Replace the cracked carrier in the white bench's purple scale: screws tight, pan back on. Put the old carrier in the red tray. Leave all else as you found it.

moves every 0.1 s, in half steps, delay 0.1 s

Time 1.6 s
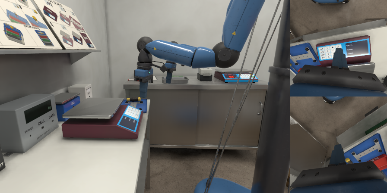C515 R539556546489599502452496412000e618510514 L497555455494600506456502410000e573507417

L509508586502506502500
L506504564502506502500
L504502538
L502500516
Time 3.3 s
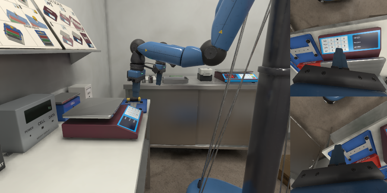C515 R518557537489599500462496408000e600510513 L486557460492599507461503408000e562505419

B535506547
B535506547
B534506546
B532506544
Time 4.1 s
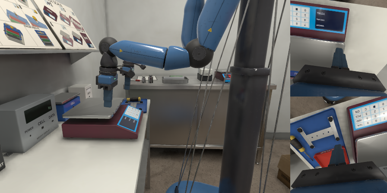C515 R469557502490599498489496401000e553510502 L460557419490599505488504401000e543505400

B512502516
B506501509
hold
hold
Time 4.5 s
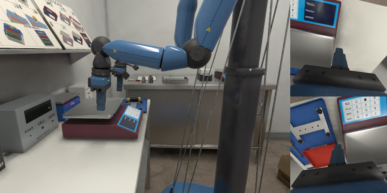C515 R463557496490599497493496400000e549510500 L457557413490599504492504400000e542505398

hold
hold
hold
hold
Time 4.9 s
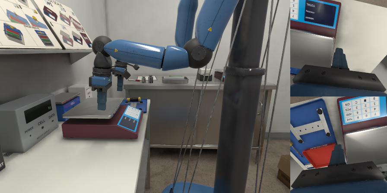C515 R464557496489599497493496400000e549510500 L458557413490599504492503400000e542505398

R477506499 L476506501
R452512498 L454512504
R432516499 L434518509
R422520499 L424522509
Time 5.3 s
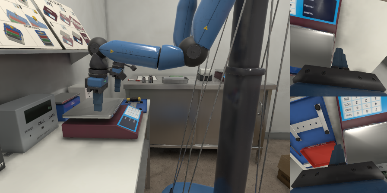C515 R457559496489599497493496400000e540509499 L451559414490599504492503400000e533501399

R434524499 L436524506
R454524498 L458526505
R480524494500498502500 L481524506
R498522492 L498520509
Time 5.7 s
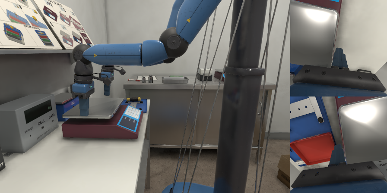C515 R444564496490599497493496400000e530507499 L439564415491599504492503400000e523495401

R504514489 L505512513
R500504484 L502504516
R498500482 L500500518
R497500478 L501500522
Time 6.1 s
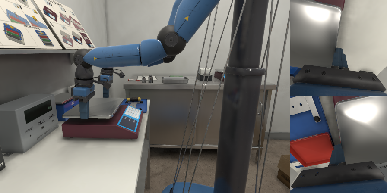C515 R444567494489599498493497400000e530507499 L438567417490599504493503400000e522494402

R497500478 L501500524
R499500478
hold
hold
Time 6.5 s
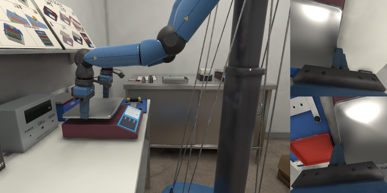C515 R444567494489599500493500400000e530507498 L438567417490599501493500400000e522494403

R499486478 L501486522
R499470478 L501470522
R497462478 L499462525
R499464478 L501464524
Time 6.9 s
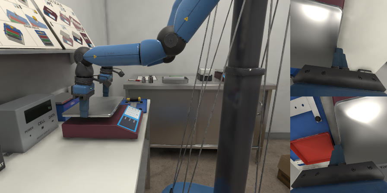C515 R444564494490599501493500400000e530507498 L438564417490599501493500400000e522495403

R499476480 L503476524
hold
hold
R497496478
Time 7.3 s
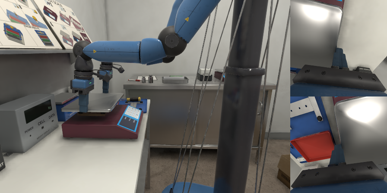C515 R444560494490599501493500400000e529507498 L438560417490599501493500400000e523495402

R498496474 L502496520
R507496451 L510496498
R516494425 L518496469
R521494403 L525496447508500500500
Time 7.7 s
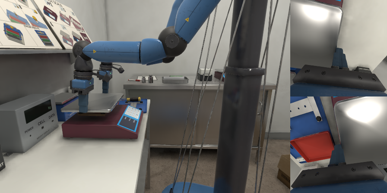C515 R444560490490599501493500400000e531507497 L439560413490599500493500400000e525497400

R524494390 L529496436
R525496386 L530498432
R523496386 L528500432
R523494386 L528500432
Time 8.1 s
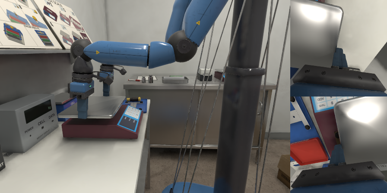C515 R450560471489599501493501400000e532507493 L445560394490599500494500400000e531500393

R523494386490496500500 L530500432
R525494386 L530500432
R525492386 L530500432508500500500
R523492384 L530500432
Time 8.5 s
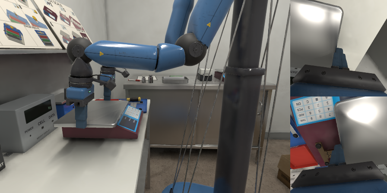C515 R454561454490599501493501400000e532507489 L450560377490599501494500400000e535502388

R523492384490496500500 L530502432
R525492384 L530502432
R525492386 L530502432
R526496388 L530508434
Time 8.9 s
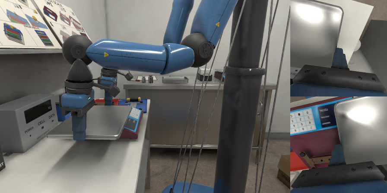C515 R460561434490599502494501400000e530505481 L455560357490599501495500400000e537502382

R527504391 L531518438
R528516395 L534530443
R526530406 L532542452
R519546430 L521560477
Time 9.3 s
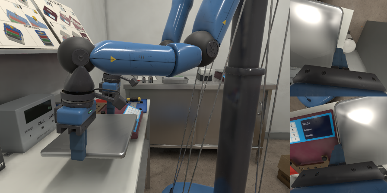C515 R466566413490599502494501400000e527501470 L462565337490599501495500400000e538501374

R508560455 L513574501
R499566469 L508582517
R498566474 L505580521
R497554476 L503568524
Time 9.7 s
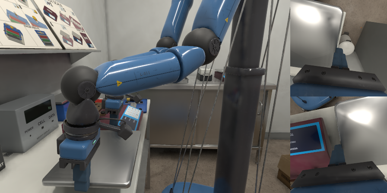C515 R469579409490599502494501400000e525498466 L464578332490599501494500400000e536500372

R496540474490498502500 L505556523
R496526474 L505542521
R496514472 L507530521
L507516521
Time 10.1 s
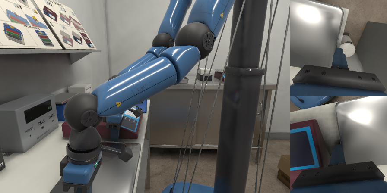C515 R469591409490599501494501400000e521495461 L464590332489599501494500400000e532497369

R495500477 L505510523
hold
hold
R497500488 L505504511
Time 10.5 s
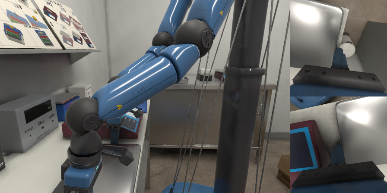C515 R469591409490599501494500400000e520494461 L464591332489599500494500400000e531496368

R496498501 L504502499
R498486509 L503488493
R501468512 L502468489
R502440508 L502436491
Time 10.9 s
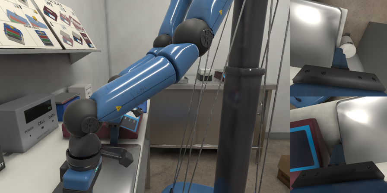C515 R468590409489599498495497400000e523497465 L464591331490599503494503400000e530495367

R501414504 L502414500502500500540
R502402508 L498410517500500500540
R502404518500500498534 L492418537500500498540
R503430549502500498500 L485444559499500496540
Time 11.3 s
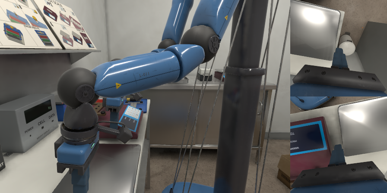C515 R469573411489599497495496400000e528501471 L464574331489599504494503400000e536500371

R504462583503500497500 L478466577499500496540
R505486603503498495500 L478476585499500496540
R506496609501498496500 L479478587499500496534
R508502609501500496500 L478478585499500496500
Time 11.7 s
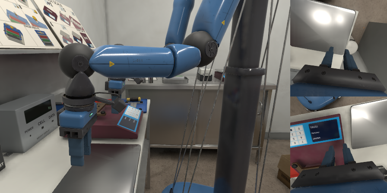C515 R469563426491600497496497400034e534506482 L460565347492600503494502400041e538502378

R508502607503500495500 L480478583
R508502607 L480478583500502498500
R506502607503500497500 L480480583499502496500
R506502609503500495500 L478480583501500496500
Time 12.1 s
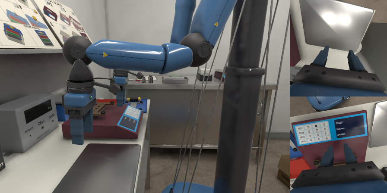C515 R471563453494600498496498400034e545509495 L455559368495600501494501400060e535502386

R506500609503498495500 L478478583501500496500
R506500609503498495500 L480476584
R506502607 L482478584500500498500
R504504608503500497500 L484476584499500496500
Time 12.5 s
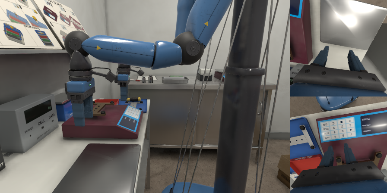C515 R473563474497600499497499400034e550510499 L451555384497600501494501400060e532501390

R502504606503500497500 L486474583
R495506606502500498500 L488476583500500498500
R487508607 L490476582
R482510609 L492474584
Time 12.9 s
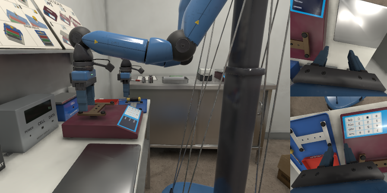C515 R473564500499600499497499400034e552510500 L447549405499600500494500400060e527498398

R477512608504500499500 L497472585500502498500
R477512606 L499472584
R474512604502500500500 L501472584
R474512604 L504470583
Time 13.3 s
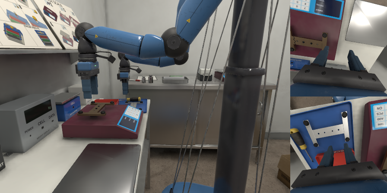C515 R468567523500600499497499400034e544509503 L447543423500600499493499400060e524495406

R475510606 L506472583
R475510606 L505470585
R474512604 L505470585
R476514602 L504470583
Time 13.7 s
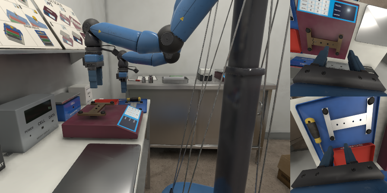C515 R464569543500600499498499400034e536508509 L448538440500600499493499400060e522492412

R477516596 L506472583
R484524565 L506470583
R493532532 L506470581
R498522511 L505474569
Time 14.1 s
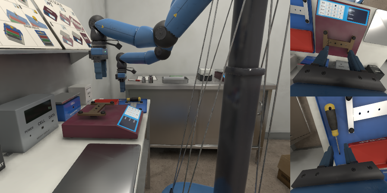C515 R459574563500600499497499400034e525503519 L449531458500600499493499400060e519487422

R498506500 L505480550
L504490526
L502496508
L500500500
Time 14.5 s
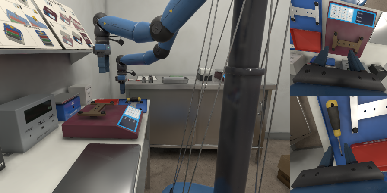C515 R459577564500600500497500400034e524503520 L450527470500600499493499400060e517482428

hold
R500502500
R504520499
R506540499
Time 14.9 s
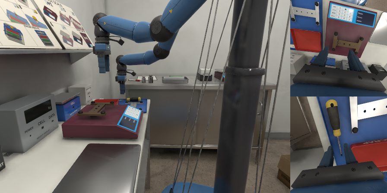C515 R459577564500600500497500400034e524503520 L450527470500600500493500400060e517482428

R505546497
R503542497
R502538500
R500532500
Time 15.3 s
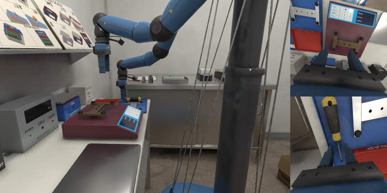C515 R460586563500600500497500400034e523502521 L450527470500600500493500400060e517482428

R500518500
hold
hold
R502498500500500500466
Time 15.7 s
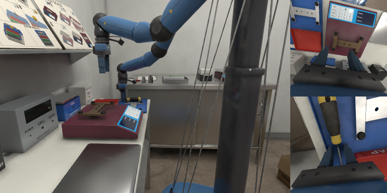C515 R460591563500600500497500400034e521501522 L450527470500600500493500400060e517482428

hold
R500500500
hold
hold
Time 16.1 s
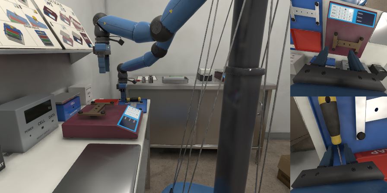C515 R460591563500600500497500400030e521501522 L450527470500600500493500400060e517482428

hold
hold
hold
R500496500
R500480500
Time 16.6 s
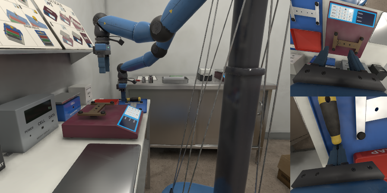C515 R460591563500600500497500400005e521501522 L450527470500600500493500400060e517482428

R500464500
R502460500
R502464500
R502478500
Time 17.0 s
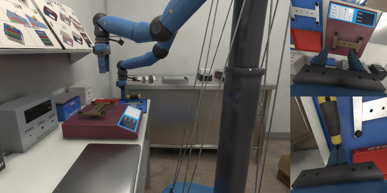C515 R460585563500600500497500400005e523502520 L450527470500600500493500400060e517482428

hold
hold
R498472490
R499444476
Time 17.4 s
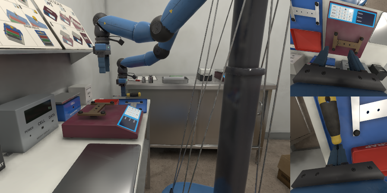C515 R460582563500600500497500400005e524503520 L450527470500600500493500400060e517482428

R497424460498504500500
R497422443492508500500
R494452419478518501500
R492490399466530502500
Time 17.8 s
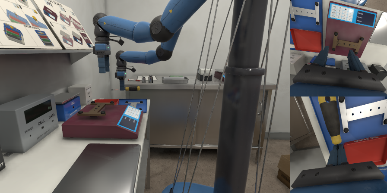C515 R459567555499600498494498400005e528505515 L450527470500600500493500400060e517482428

R492508393461536499500
R494510393458538497500
R497506396457538493500
R499500398457536489500
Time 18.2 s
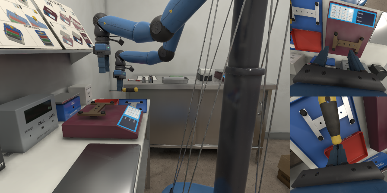C515 R457567533495596472470472409005e531506512 L450527470500600500493500400060e517482428

R504494399456534485500
R507488402457534483500
R508484408459532481500
R509480412458530477500
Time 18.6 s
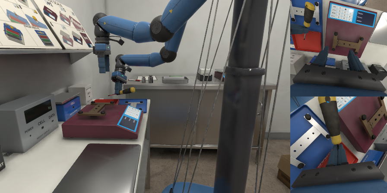C515 R458566511493583445444451433005e533507509 L450527470500600500493500400060e517482428

R510474418457528473500
R513470421456526471500
R514468425458524470500
R515466431460522468500
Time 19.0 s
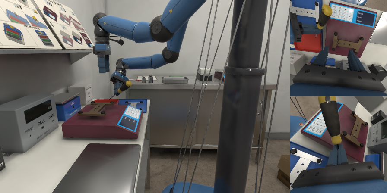C515 R460561493493564423423448463005e536508507 L450527470500600500493500400060e517482428

R516462437460520466500
R516460443459518464500
R517458447461516462500
R516456453461512462500
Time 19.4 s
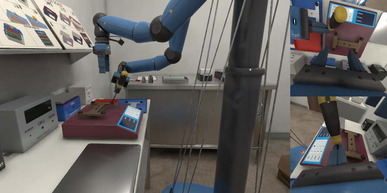C515 R463553479493540408408463490005e539509505 L450527470500600500493500400060e517482428

R515454460461510462500
R511456467465508465500
R490466476473504471500
R466478487481502482500
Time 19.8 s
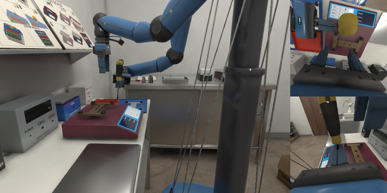C515 R466542469493512401400493506005e540509504 L450527470500600500493500400060e517482428

R450488495490502490500
R445496500
R448500504
R454498504
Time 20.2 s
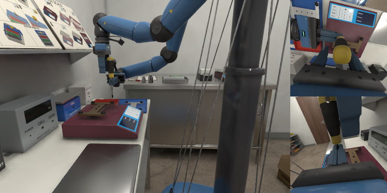C515 R456540468493505400400501507005e532507506 L450527470500600500493500400060e517482428

R474498502
hold
hold
hold
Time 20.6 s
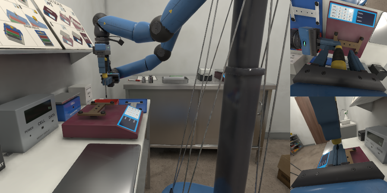C515 R450540468493506400400500507005e525505508 L450527470500600500493500400060e517482428

hold
hold
L502502500500500500480
L506502499502500500460
